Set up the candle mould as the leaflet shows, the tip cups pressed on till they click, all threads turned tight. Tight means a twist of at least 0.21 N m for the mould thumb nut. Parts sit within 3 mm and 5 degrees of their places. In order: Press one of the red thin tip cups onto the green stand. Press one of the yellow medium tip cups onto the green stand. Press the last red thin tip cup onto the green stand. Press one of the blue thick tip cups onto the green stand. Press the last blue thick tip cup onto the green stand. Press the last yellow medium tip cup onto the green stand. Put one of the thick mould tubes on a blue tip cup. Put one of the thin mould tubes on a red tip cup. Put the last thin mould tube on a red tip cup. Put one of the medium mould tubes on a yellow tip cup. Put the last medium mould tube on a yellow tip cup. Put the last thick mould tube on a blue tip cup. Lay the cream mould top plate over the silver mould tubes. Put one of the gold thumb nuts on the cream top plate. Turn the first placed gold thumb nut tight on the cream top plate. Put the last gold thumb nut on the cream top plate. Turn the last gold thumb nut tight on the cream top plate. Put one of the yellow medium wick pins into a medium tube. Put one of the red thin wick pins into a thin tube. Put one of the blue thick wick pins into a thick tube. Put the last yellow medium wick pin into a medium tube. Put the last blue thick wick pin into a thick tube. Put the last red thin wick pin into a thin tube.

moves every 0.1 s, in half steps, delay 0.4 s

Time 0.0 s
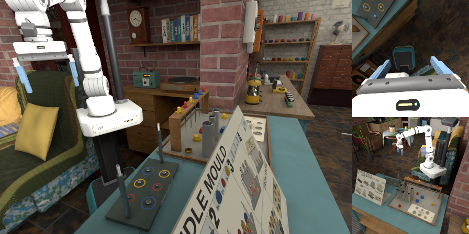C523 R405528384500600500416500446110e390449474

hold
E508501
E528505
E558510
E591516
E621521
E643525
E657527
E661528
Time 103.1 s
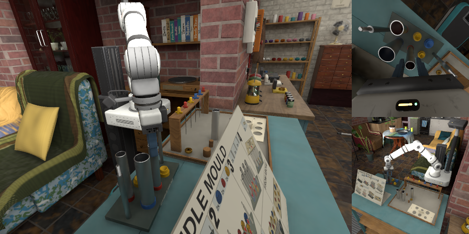C523 R479568355500600499473501596035e459475440

R521448527
R542458552
R560476571
R567492580
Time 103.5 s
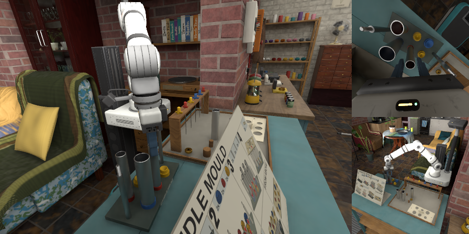C523 R480565355500600500473501596035e459474441

R570500583
R570502583
R569502582
R569502582
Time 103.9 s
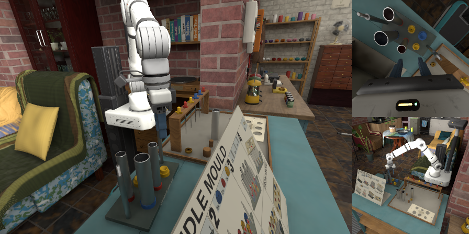C523 R489558366500600499473501596041e462466452

R570502583
R570502583
R567500583503500500500
R569500582
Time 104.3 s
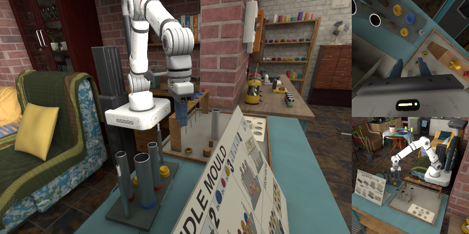C523 R503558384500600499473501596041e466461462

R570502583
R570502583
R567500583
R564502578
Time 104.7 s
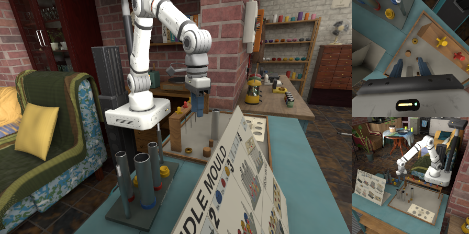C523 R518558401500600500473500596041e470459471

R551512560
R534522539
R517518520
hold
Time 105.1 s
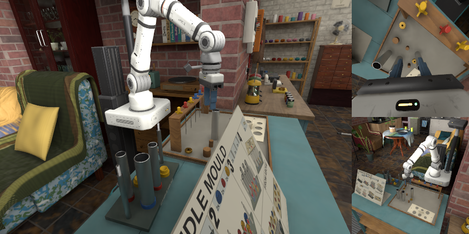C523 R532559419500600500473500596041e474457478

hold
hold
R499516499
R497532500
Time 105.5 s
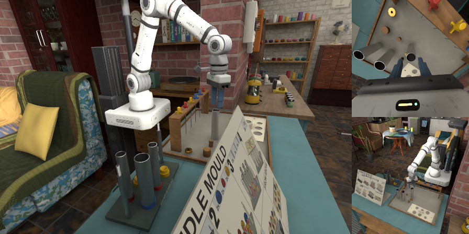C523 R539562426500600500473500596041e476458479

R499540501
R499538501
R500532500
R500524500
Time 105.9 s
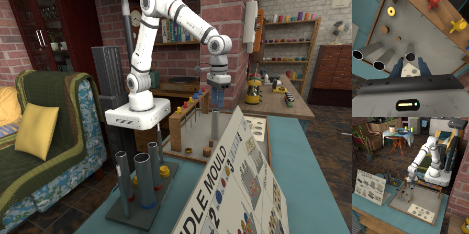C523 R538564426500600500473500596041e477458478

R500512500
hold
hold
R500500500500500500460
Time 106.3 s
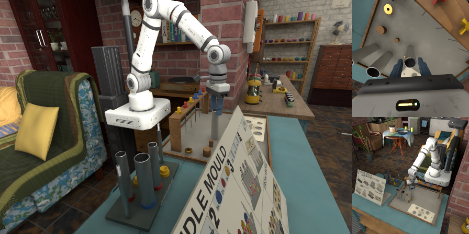C523 R538572426500600500473500596041e480460476

hold
hold
hold
hold
hold
